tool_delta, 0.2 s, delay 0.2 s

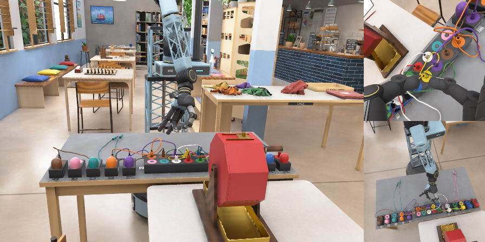R 18 444 1267, -5 78 -62, -71 41 57, 15, tips 0 -20 158, 30 122 159, 0 18 160, -30 125 157. Base. Camera 614, 1 31 95, 100 -4 0

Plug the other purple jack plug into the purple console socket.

R514505508495471523501t500500500i500503497m500500500r500500500 B500500500
